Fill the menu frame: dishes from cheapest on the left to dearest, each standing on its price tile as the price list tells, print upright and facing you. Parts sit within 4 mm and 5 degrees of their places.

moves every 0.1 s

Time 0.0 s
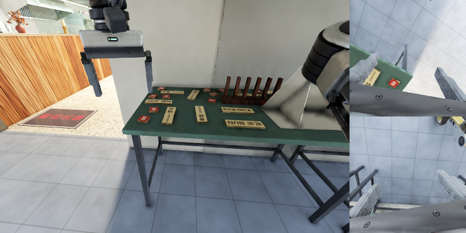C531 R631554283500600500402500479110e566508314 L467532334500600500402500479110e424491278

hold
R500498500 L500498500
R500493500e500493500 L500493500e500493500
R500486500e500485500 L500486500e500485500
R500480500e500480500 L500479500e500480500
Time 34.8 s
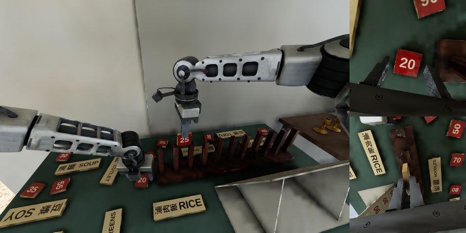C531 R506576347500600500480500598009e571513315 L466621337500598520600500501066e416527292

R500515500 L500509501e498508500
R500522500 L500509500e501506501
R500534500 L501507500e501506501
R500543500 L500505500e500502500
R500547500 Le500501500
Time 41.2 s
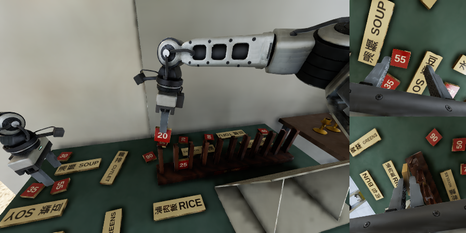C531 R490565341490599495496504600009e562508315 L392608330509600503537500407066e379533259

R508524512506484489500 L485540505497501509500
R502521506502493495500 L493527502499500505500
L498512501
R500502500
hold
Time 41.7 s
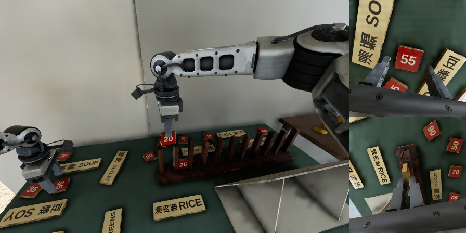C531 R492573344500600500481500598009e558510316 L388619331501600500537500407066e382537264

R500500500500500500500 L500500500500500501500
hold
hold
R499503500 L499503500
R499507500 L499505500
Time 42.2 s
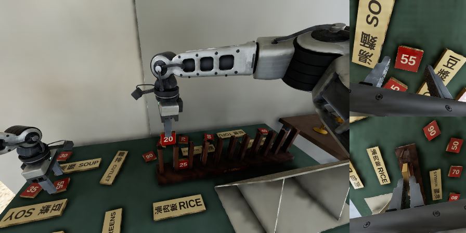C531 R492573344500600500481500598009e558510316 L388620331500600500537500407066e382537265

R500510500 L500507499
R500511500 L500508499
R500515500 L500509500
R500522500 L500509501
R500533500 L500507500
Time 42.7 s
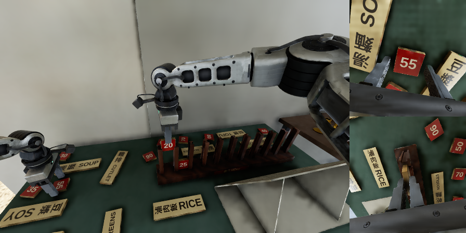C531 R492581344500600500481500598009e558514317 L388624331500600500537500407066e382539265

R500543500 L500505500
R500547500 L500503500
R500545500 L500501500
R500535500e496514503
R500523500
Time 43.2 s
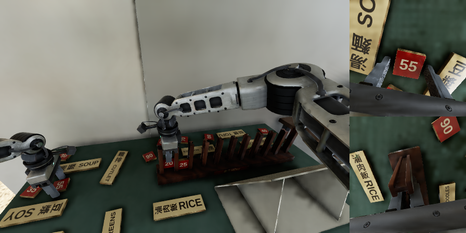C531 R492604344500600499480501598009e556525320 L388626331500600500537500407066e382540266

R500511500
hold
hold
hold
hold
R500500500500500500521 L500500500500501500470
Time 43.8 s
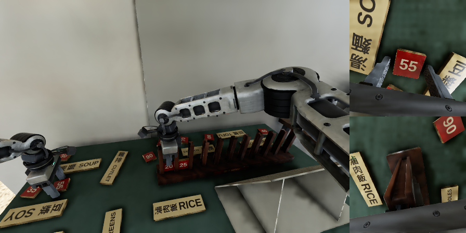C531 R492607344500600500481500598009e555526320 L388626331500600500537500407066e382540266

hold
hold
hold
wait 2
R500484500 L500487500
R500467500 L501473500501499498500
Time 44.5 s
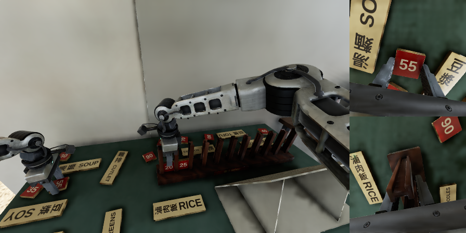C531 R492603344500600500481500598030e556525320 L388622331500600500536500407049e382539265

R500454500e503489499 L508463499503499493500e491482487
R500450499500501500500e506475493 L517461496504500488500
R499454498499506503500e505471492 L531463493507500483500
R494461494497513506500 L544467489509500478500
R487470486494525509500 L553475487509500476500
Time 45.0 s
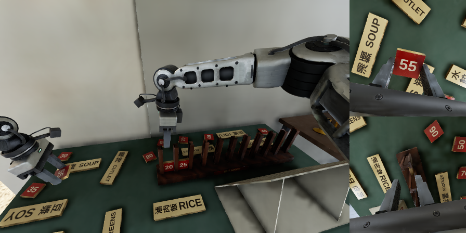C531 R490579342493600497495502600030e560514317 L404602327529595513537501407049e375533253

R480476478491534512500 L556482486509500476500
R474482471487539513500 L557487485508500477500
R470487468484540512500 L558488484508500478500
R467494467481540511500e502496498 L558490484508499479500
R466500467480538511500 L557490484507499480500
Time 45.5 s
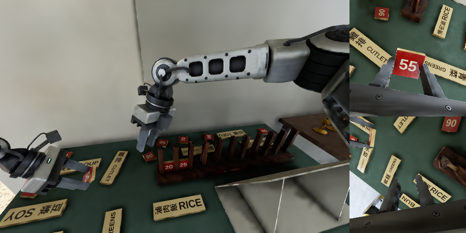C531 R475572325465593485559534573030e563510315 L435595319563573526538500407049e371538241

R466509470479534509500 L553489485506500483500e498504494
R468516474480529507500 L546489486505500486500
R474520481485521505500 L536490489504500489500
R481520488491513504500 L526492492503500493500
R486519493496506502500 L514495496
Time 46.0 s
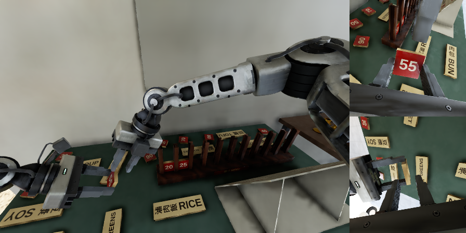C531 R460581314448583479577556532030e558514317 L455590313576556531538500408049e371540240

R490516496 L505498498500500499500
R492512498
R494509498
hold
hold
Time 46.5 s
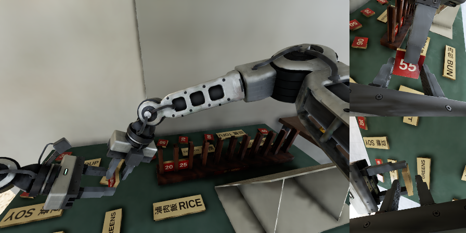C531 R457586313448583479577556531030e554517318 L455590313577556532538500408049e371540240

hold
R500500500500500500470
hold
hold
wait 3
L500500500500500500517
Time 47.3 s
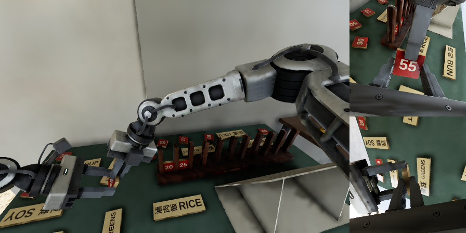C531 R457586313448583479577556531009e554517318 L455590313577556531538500408049e371540240

hold
hold
hold
R508503504500499500500 L496498499
R522508509501498500500 L489492496
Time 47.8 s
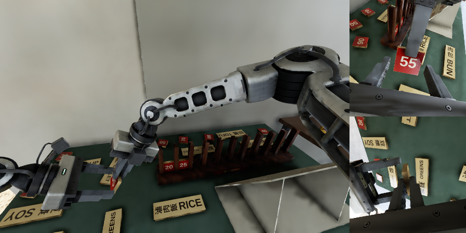C531 R460587314448583479576556532009e555517318 L454589312577556531538500408066e371540239

R538506515503496499500 L482487492500500501500
R552496521505493498500 L476485489499500503500
R559487523507491497500 L470485487498501506500
R561482523509489497500 L464488485497501509500
R561478523509487497500e543494481 L460493483496501512500
